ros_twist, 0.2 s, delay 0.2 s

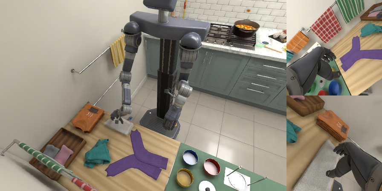R 484 -166 857, 0 0 -100, 9 -100 0, 75, tips 15 1 125, 21 92 126, 4 92 125, -13 92 122, -28 93 108. L 429 253 1083, 18 -2 -98, -98 8 -18, 47, tips 15 -16 125, 21 -78 125, 4 -78 125, -13 -78 122, -28 -80 109. Base. Camera 892 408 1899, -54 -38 -75, -52 85 -6

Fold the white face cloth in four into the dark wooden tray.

right_twist: {linear: {x: -0.001, y: 0.001, z: -0.062}, angular: {x: 0.00, y: 0.00, z: 0.00}}
right_gripper: {position: 0.075}
right_thumb: {thumb_x: 0.000, thumb_y: 0.000, thumb_z: 0.000}
right_index: {index_x: 0.000, index_y: 0.000, index_z: 0.000}
right_middle: {middle_x: 0.000, middle_y: 0.000, middle_z: 0.000}
right_ring: {ring_x: 0.000, ring_y: 0.000, ring_z: 0.000}
right_little: {little_x: 0.000, little_y: 0.000, little_z: 0.000}
left_twist: {linear: {x: 0.000, y: 0.000, z: 0.000}, angular: {x: 0.00, y: 0.00, z: 0.00}}
left_gripper: {position: 0.047}
left_thumb: {thumb_x: 0.000, thumb_y: 0.000, thumb_z: 0.000}
left_index: {index_x: 0.000, index_y: 0.000, index_z: 0.000}
left_middle: {middle_x: 0.000, middle_y: 0.000, middle_z: 0.000}
left_ring: {ring_x: 0.000, ring_y: 0.000, ring_z: 0.000}
left_little: {little_x: 0.000, little_y: 0.000, little_z: 0.000}
cmd_vel: {linear: {x: 0.000, y: 0.000}, angular: {z: 0.00}}
